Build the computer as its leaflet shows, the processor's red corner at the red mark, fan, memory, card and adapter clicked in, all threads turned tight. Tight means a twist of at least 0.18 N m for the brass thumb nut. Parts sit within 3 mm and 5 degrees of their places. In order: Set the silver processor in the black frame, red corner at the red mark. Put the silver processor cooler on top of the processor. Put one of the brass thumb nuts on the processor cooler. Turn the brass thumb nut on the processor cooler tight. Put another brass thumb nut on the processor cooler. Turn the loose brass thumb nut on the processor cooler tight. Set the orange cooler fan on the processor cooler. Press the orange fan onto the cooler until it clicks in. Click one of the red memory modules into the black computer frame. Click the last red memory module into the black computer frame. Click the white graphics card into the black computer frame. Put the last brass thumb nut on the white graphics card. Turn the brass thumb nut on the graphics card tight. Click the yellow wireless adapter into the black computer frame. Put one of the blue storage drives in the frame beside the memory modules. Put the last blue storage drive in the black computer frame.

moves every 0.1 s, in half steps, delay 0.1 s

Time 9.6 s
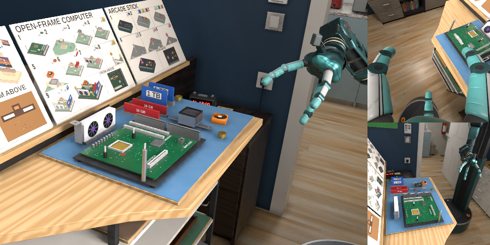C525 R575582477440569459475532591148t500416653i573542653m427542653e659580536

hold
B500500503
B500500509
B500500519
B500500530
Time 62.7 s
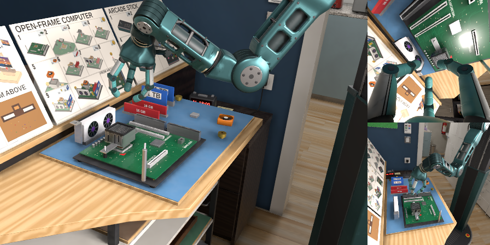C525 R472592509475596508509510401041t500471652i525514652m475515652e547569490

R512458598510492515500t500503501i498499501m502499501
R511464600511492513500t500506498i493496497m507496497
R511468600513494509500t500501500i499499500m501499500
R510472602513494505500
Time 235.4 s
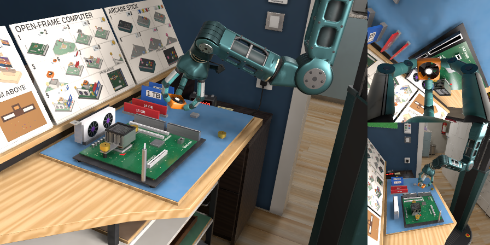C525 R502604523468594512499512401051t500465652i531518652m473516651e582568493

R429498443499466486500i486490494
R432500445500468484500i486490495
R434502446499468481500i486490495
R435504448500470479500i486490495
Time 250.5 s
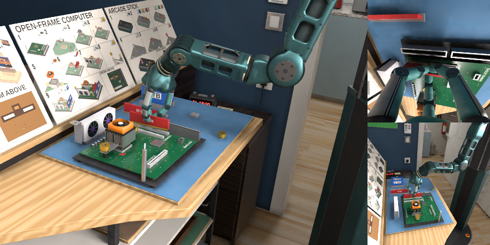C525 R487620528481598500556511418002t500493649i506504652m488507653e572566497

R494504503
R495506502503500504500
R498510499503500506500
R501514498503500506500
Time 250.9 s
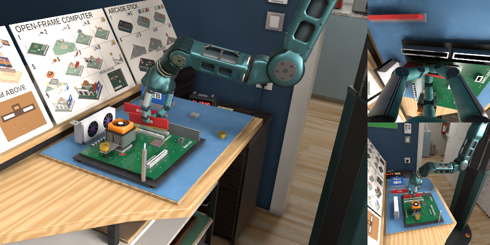C525 R486621529479598502555513418002t500493649i506503651m488507653e571566498

R504520497502500505500
R504526497
R501528498i481489486
R501526498
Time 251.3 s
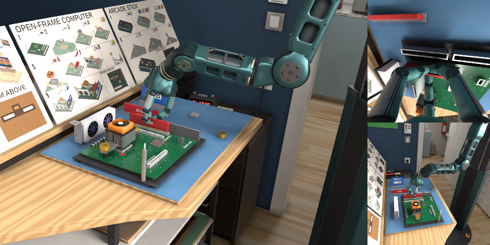C525 R487622528475597503555516418001t500493649i506503651m487507653e574567497

R501518498
R501506498
R501496498
R502494496
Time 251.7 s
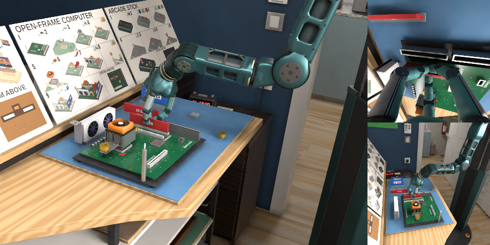C525 R487622528476597503555516418002t500493649i506503651m487507653e574567497

hold
hold
hold
Rt500504497i488493491m517490489
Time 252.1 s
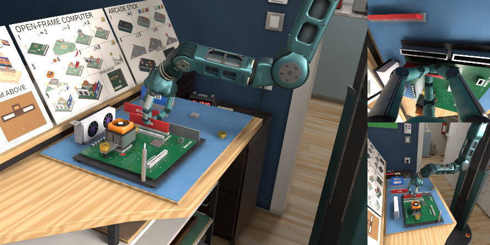C525 R487622528476597503555516418002t500493649i506503651m487507653e575567497

Rt500494501i502501498m505497496
Rt500487503i511507501m495503499
R503496499t500486503i513508501m494503499
Rt500488503i513508502m494504500
Rt500496501i507504501m496502500
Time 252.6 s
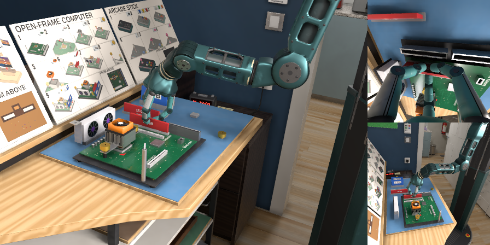C525 R487622528476597503555516418017t500482652i513508651m484509652e575567497

Ri502501500m499501500
Ri499499500
R498496499t500501500
R499490497
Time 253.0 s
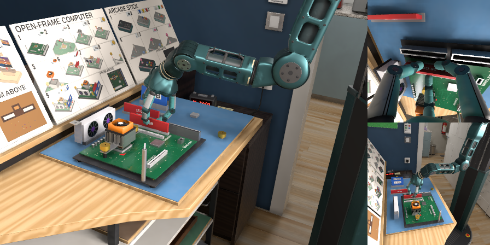C525 R487622528476597503555516418028t500478653i520511652m481511652e575567497

R499482497
R499476502
R493472521501500503500
R488472543502500505500
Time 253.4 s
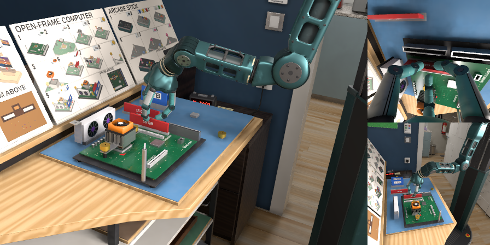C525 R487617528476597503555516418026t500479653i519511652m481511652e574567497

R482482570504500502500
R475492587502500496500
R471502598497500485500
R470510596493500476500
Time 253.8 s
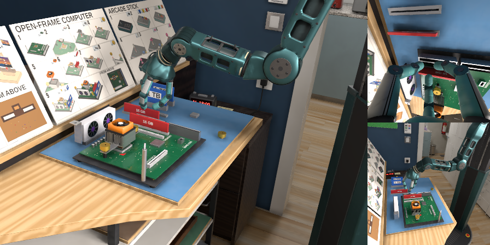C525 R483614541476597504555517418026t500479653i519511652m481511652e569565501

R475514582491500475500
R482518561491500479500
R488518539493500484500
R493514521497500489500
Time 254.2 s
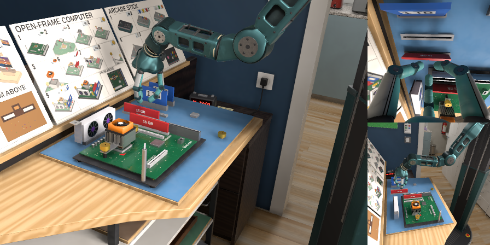C525 R479617559493600497557502418026t500479653i519511652m481511652e551556514

R499510511498500495500
R501506503
R500504500
hold
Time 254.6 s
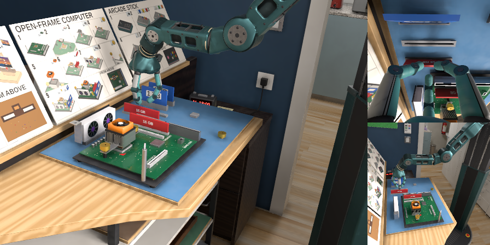C525 R478620562498600495557497418026t500479653i519511652m481511652e546552518

hold
hold
R500508500501502498500
R500518500
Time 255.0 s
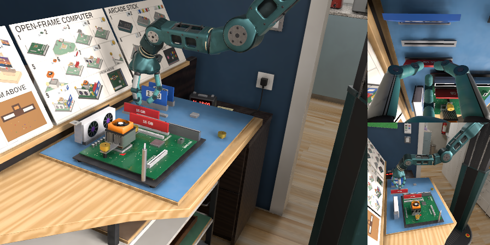C525 R478620562498600495557497418026t500479653i519511652m481511652e546552518

R498524499
R500524500
R500520500
R500516500
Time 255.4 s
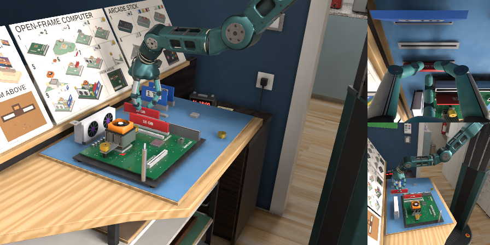C525 R478625562498600495556497417026t500479653i519511652m481511652e545551518

hold
hold
hold
Rt500505500i496498500m503498500
hold
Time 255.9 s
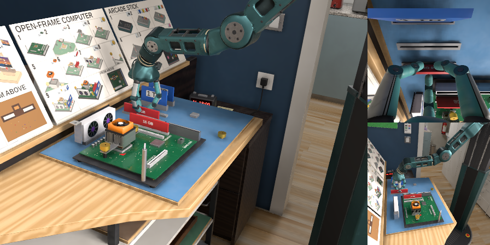C525 R478627562498600495556497417026t500479653i519511652m481511652e544550519

Rt500505500i496498500m503498500
Rt500505500i496498500m504498500
Rt500505500i496498500
Rt500505500i496498500m504498500
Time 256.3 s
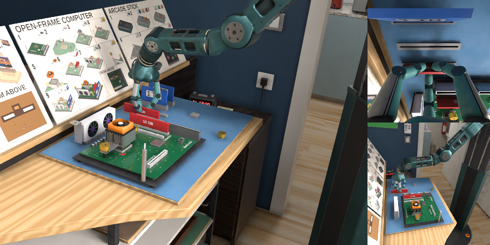C525 R478627562498600495556497417017t500485653i515508652m484509652e544550519

Rt500505500i496498500m504498500
Rt500506500i496498500m500500501
Rt500506499i496498500m499500500
Rt500501499i495497500
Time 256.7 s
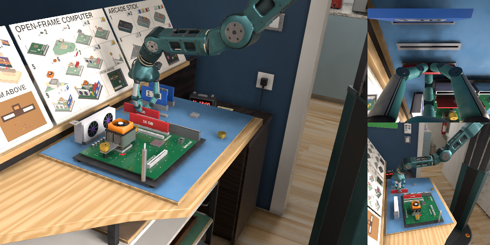C525 R478627562498600495556497417009t500490653i511506653m486508653e544550519

Ri495497500
Rt500501499i497498499m502499499
Rt500509496i492495494m510494495
Rt500515493i485491489m518490490
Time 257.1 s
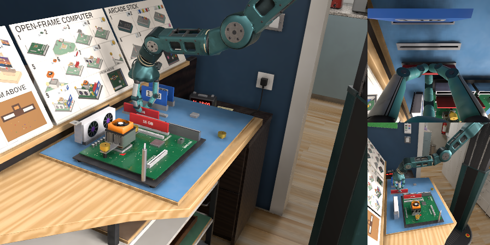C525 R478627562498600495556497417007t500491653i507504653m485509653e544550519

Rt500519490i480488484m523487485
Rt500517490
hold
hold
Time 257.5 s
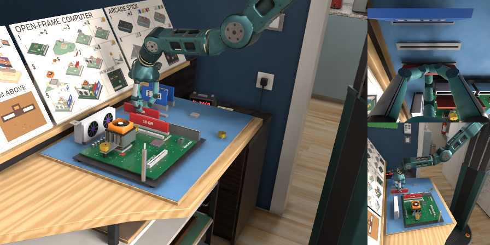C525 R478627562498600495556497417002t500494652i506503652m487508652e544550519

R500486500
R499470497
R502456488503500504500
R505444471504500509500
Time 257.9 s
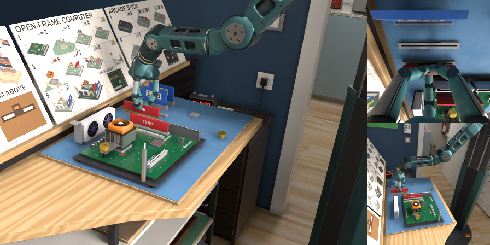C525 R478624562498600496556497417002t500494652i506503652m487508652e545551518

R511440442507500516500
R513442418508500518500
R514454403505502512500
R513466398498502504500
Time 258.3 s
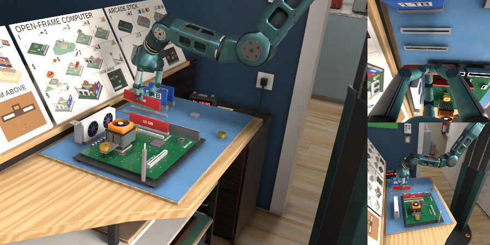C525 R479610548486599501555509417002t500494652i506503652m487507652e559561506

R511490397493502492500
R510514403491500484500
R507536424492500482500
R506546448494500485500
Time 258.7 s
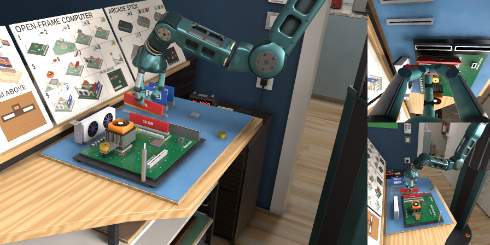C525 R482609529491600498555504417002t500494652i506503652m487507652e560563500

R503540470
R501530485497500496500
R503520495
R501510498
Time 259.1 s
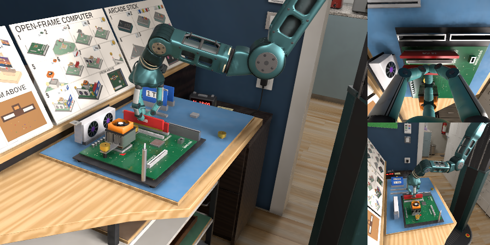C525 R483617522498600496555497416002t500494652i506503652m487507652e559562498

hold
hold
hold
R499500502497500496500
R499500506496500495500
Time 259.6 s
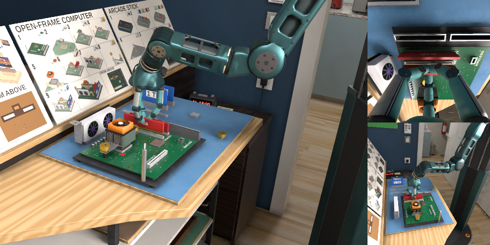C525 R483618521498600495555497416002t500494652i506503652m487507652e559562498

hold
R499502502
R500506500
R500508500
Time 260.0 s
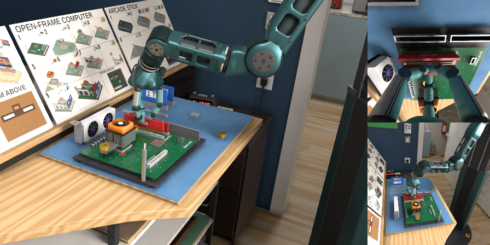C525 R483619522500600493555494417002t500494652i506503652m487507652e557562499

R496506503
R494504503
R496506503501500503500
R500508500503500506500
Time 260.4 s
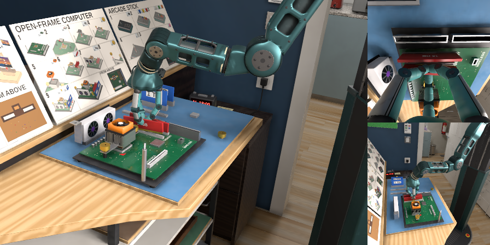C525 R482620522500600493555494417002t500494652i506503651m487507652e557561499

R501514498503500506500
R501520498503500504500
R503524499501500503500i481489486m521488487
R501526498
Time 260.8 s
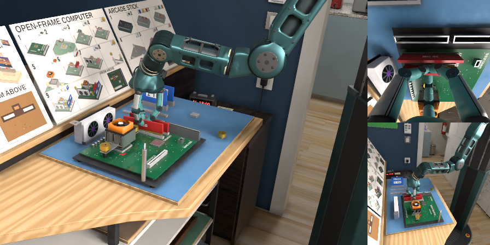C525 R483621522496600495555498417001t500494652i506503651m487507652e559562499

R500526500
R500520500
R503506499
R504494497
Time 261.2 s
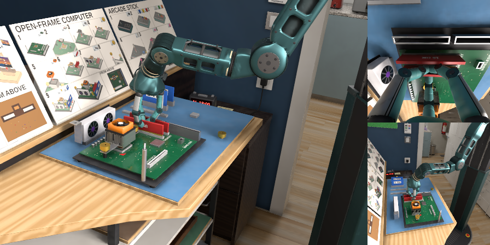C525 R483622522495600495555499417001t500494651i506503651m487507651e560562498

R504492497
hold
hold
R501488498
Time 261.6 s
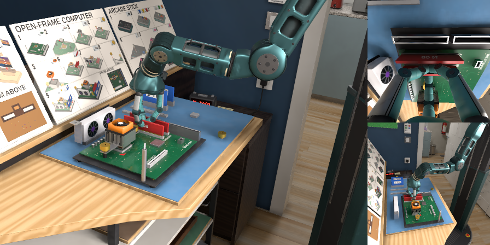C525 R483622522496600495555498416002t500494652i506503651m487508652e560563498

R500484500
hold
R500496500
hold
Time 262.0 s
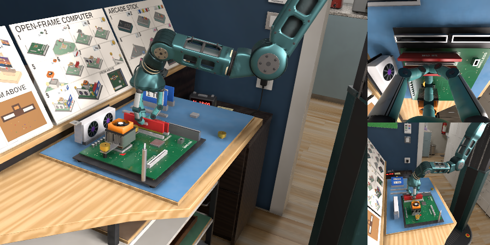C525 R483619522496600495555498417002t500494652i506503651m487508652e560563498

R500500500
hold
R500500500498500495500
R499500502497502489500
hold
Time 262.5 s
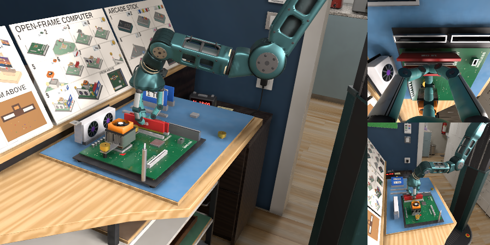C525 R483619522498600494555496417002t500494652i506503651m487508652e559562498

R500504500
R500506500
R500508500
R496506503
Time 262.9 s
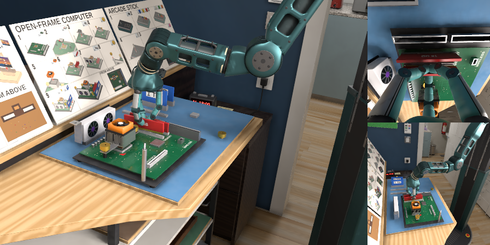C525 R483620522501600494554494416002t500494652i506503651m487508652e557561499

R494504503
R496506503501500503500
R500510500503500506500
R503514499503500506500
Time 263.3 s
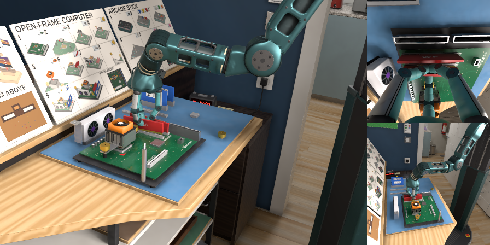C525 R482621522499600494554495416001t500494652i506503651m487508652e557561499

R503520499502500505500
R503526499
R503528499
R501528498
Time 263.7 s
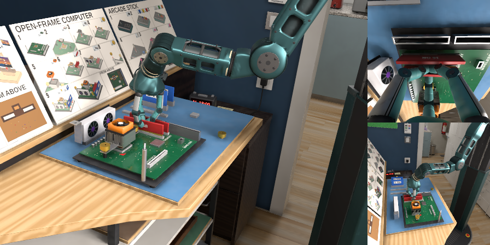C525 R483622522495600495554499416001t500494651i506503651m487507652e559562498

R503522499
R503508499
R503496499
R503494499
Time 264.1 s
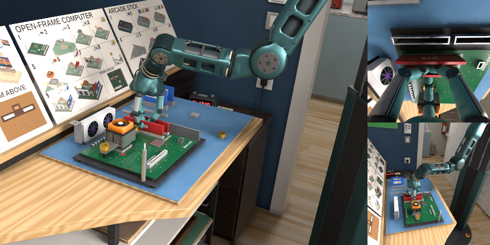C525 R483623522495600495554498416001t500494652i506503651m487507652e560563498

Rt500514492i484491488m518489489
Ri483490488m519489488
Rt500516490i481489485m521488486
R501494498
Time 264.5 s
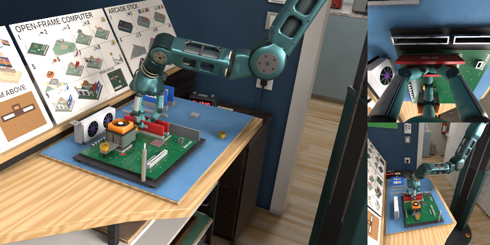C525 R483622522496600495554498416002t500494652i506503651m487508652e560563498

R500488500
R500482500i481489486
hold
hold
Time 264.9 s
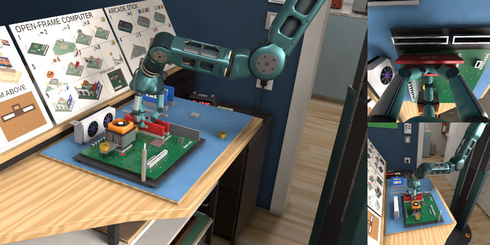C525 R483621522497600495554498416002t500494652i506503651m487508652e560563498

hold
hold
R500488500
R500482500
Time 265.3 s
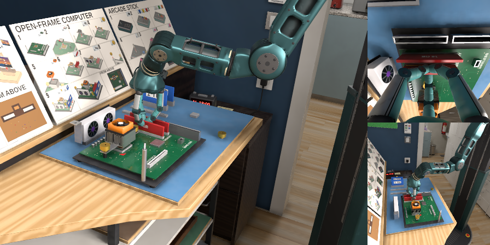C525 R483621522497600495554498416002t500494652i506503651m487508652e560563498

R500478500500500500500
R503482499499500497500
R503496499498502495500
hold
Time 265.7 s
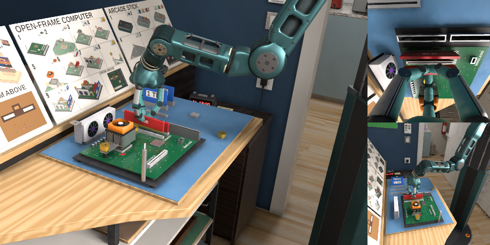C525 R483617522497600495554498416002t500494652i506503651m487508652e559562498

R500506500
R500504500
hold
hold
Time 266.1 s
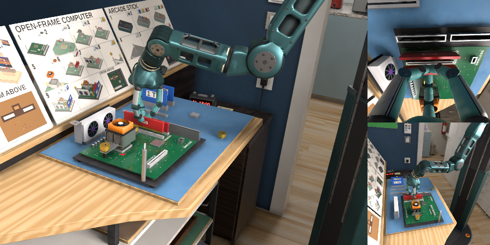C525 R483618522498600495553497416002t500494652i506503651m487508652e558562499

R500504500498500492500
R497506501494498485500
R495506502
R497506501500500496500
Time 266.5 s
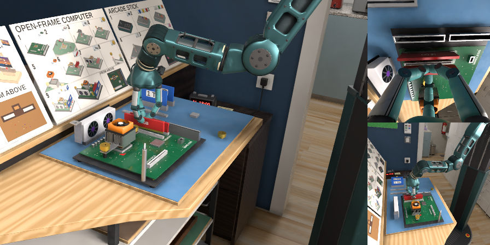C525 R482619522505600492554491416002t500494652i506503651m487508652e554560500

R502506501
R502506501500500500500
R497506501
R494504503
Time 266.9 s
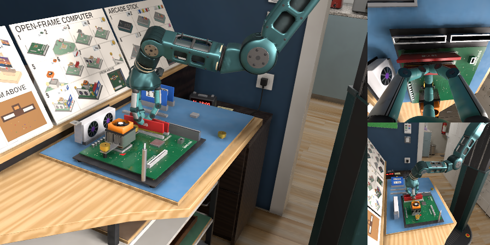C525 R482620522505600493554491416001t500494652i506503651m487508652e554560500

R496506503503500504500
R497508501503500506500
R501514498503500506500
R503520499502500505500
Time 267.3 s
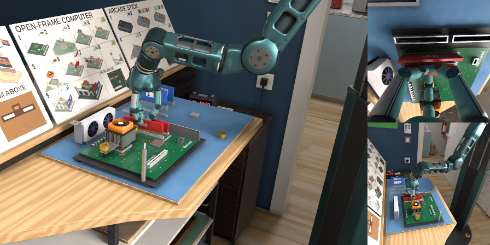C525 R482621522502600495554494416001t500494651i506503651m487507652e555560499

R503526499501500503500t500516491
R501530498m521488487
R501528498
R501520498
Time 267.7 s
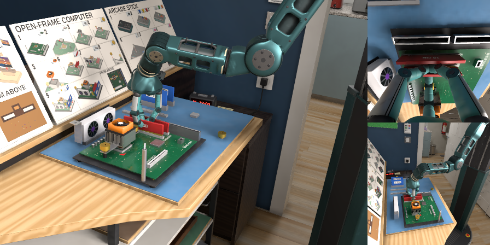C525 R482622522500600495554496416001t500494651i506503651m487507651e556561499

R503504499
R504492497
R504490497
Rt500514492i484491488m518489489
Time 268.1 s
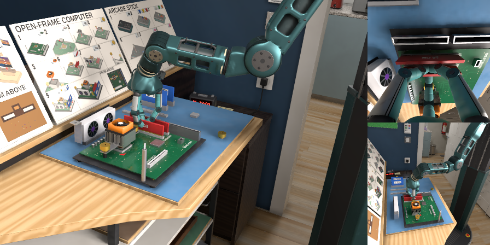C525 R483622522501600495554495416002t500494652i506503651m487508652e557561499

Rt500515491i482489487m520488488
Rt500516490i481489486m521488486
hold
R497490501
